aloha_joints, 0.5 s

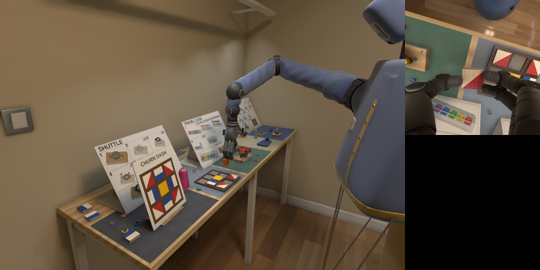R joints 113 51 -121 122 -72 5 74, 640 -308 90, 1 0 -100, 12 99 0, 37, tips 0 -30 159, 15 29 160, -15 29 160. Torso joints 646. Base. Camera 466 905 579, 26 -92 -29, -96 -27 0
[1.976, 0.895, -2.119, 2.123, -1.251, 0.087, 1.291, 0.24, 0.000, -0.030, 0.159, 0.015, 0.029, 0.160, -0.015, 0.029, 0.160, 0.646, 0.000, 0.000, 0.000]

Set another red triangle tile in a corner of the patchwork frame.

[1.995, 0.830, -2.131, 2.065, -1.227, 0.123, 0.803, 0.14, 0.000, -0.028, 0.158, 0.015, 0.026, 0.159, -0.015, 0.027, 0.159, 0.646, 0.000, 0.000, 0.000]
